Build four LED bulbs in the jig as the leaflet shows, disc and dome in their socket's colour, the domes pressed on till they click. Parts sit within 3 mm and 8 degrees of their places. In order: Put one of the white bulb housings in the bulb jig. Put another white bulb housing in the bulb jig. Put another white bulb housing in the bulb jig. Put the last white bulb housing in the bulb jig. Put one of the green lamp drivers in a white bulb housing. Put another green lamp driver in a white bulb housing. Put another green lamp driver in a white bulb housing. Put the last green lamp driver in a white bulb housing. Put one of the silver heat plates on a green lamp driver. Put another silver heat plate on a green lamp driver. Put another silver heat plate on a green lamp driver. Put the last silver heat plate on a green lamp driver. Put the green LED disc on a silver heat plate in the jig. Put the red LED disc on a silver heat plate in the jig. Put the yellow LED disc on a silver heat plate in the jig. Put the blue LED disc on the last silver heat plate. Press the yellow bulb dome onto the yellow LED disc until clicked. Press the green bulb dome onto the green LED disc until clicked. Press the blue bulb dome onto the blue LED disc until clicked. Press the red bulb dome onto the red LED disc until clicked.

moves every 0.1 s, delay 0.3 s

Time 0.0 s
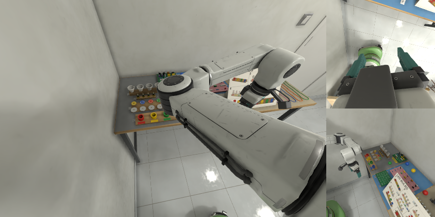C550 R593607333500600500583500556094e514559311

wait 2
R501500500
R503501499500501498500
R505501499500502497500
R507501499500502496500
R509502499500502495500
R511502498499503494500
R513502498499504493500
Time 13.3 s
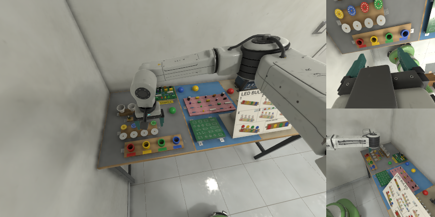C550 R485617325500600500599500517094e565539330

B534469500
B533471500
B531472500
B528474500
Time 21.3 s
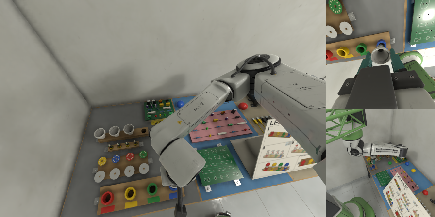C550 R513624267499600500599500516053e571549323

hold
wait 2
R500505500
R500511500
R500517500
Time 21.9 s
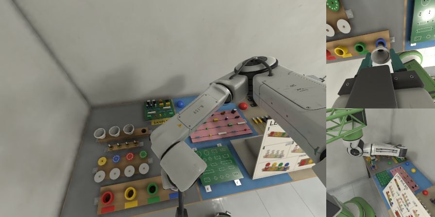C550 R513625266500600500599500516053e571549323

R500520500
R500518500
R500513500
R501507500
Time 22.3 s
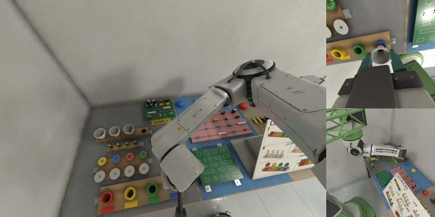C550 R513630266500600500599500516053e571552322

hold
R500500499
hold
hold
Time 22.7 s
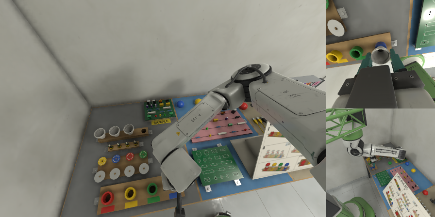C550 R513635266500600500599500516053e571554322

R500500500
R500500500500500500510
hold
hold
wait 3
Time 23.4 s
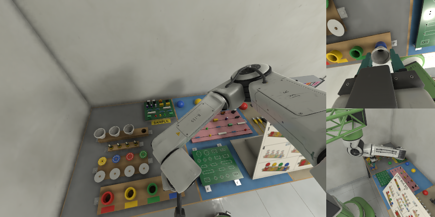C550 R513635266500600500599500516054e570555322

hold
hold
R500489500e502496501
R498479502e501490503
R489475513e498483505
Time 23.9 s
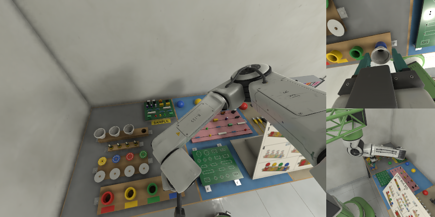C550 R513635266500600500599500516063e570555322

R477477525e494480506
R469484534e491482505
R465491538e489486504
R463495540e487491503
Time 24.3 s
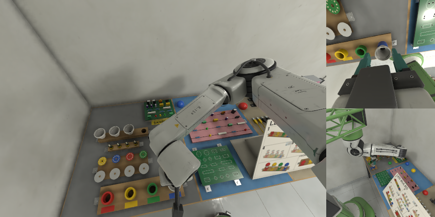C550 R510627269500600500599500516063e570551323

R462497541500500500500e484495502
R462499541
R463500540
R463501540
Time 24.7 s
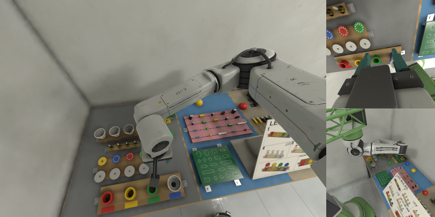C550 R495624286500600500599500516063e566545325

R463501541
R463502541
R463504540
R463506539
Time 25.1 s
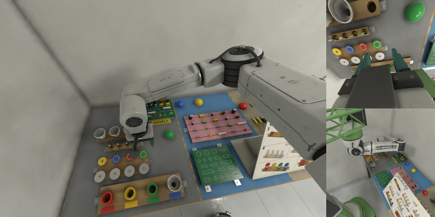C550 R479624303500600500599500516063e557543325

R465508537
R473511530
R482512520
R492508510
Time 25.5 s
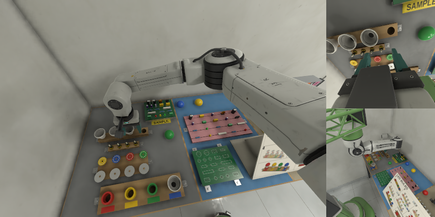C550 R463626320500600500599500516063e544544324

hold
R500500500
hold
hold
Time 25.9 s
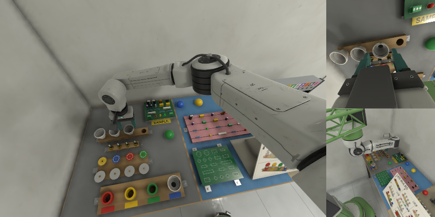C550 R457630328500600500599500516063e536547321

R500507499
R500515499
R500518499
R500516500
R500510500
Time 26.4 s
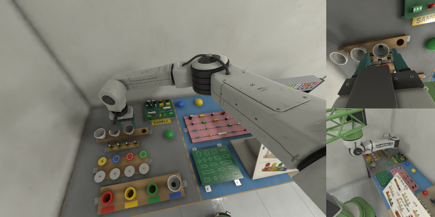C550 R457631328500600500599500516063e535548321

hold
hold
R500500499500500500488
hold
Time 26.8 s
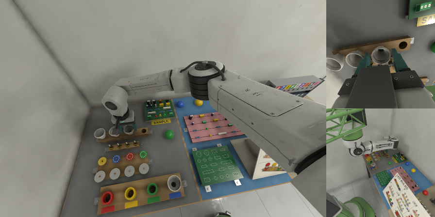C550 R457637327500600500599500516063e534551320

hold
hold
hold
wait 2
R501499500500500500497
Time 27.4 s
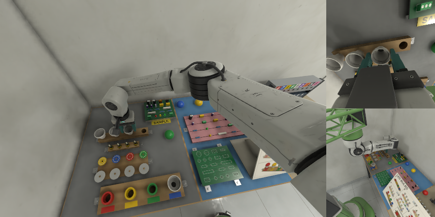C550 R457637327500600500599500516053e534551320

hold
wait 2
R500487500e503497502
R501474498
R508467486
